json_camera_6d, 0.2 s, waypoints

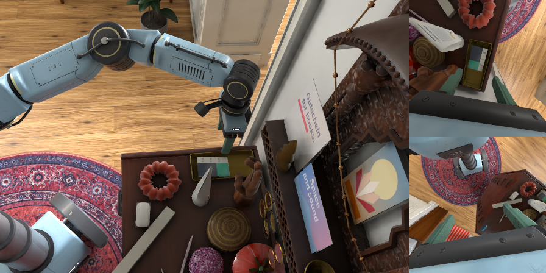R -391 126 537, -9 46 89, 62 -67 41, 110. L 50 3 957, -15 60 79, -11 -80 59, 67. Camera 987, 10 -46 -88
{"right": {"position": [-0.391, 0.126, 0.537], "rotation": [-0.780, -0.587, 0.218, 0.619, -0.670, 0.410], "gripper": 0.110}, "left": {"position": [0.050, 0.003, 0.957], "rotation": [-0.983, -0.002, -0.185, -0.109, -0.800, 0.591], "gripper": 0.067}}

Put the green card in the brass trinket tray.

{"right": {"position": [-0.391, 0.126, 0.537], "rotation": [-0.780, -0.587, 0.219, 0.619, -0.670, 0.411], "gripper": 0.110}, "left": {"position": [0.042, -0.010, 0.943], "rotation": [-0.982, -0.004, -0.189, -0.110, -0.801, 0.588], "gripper": 0.068}}
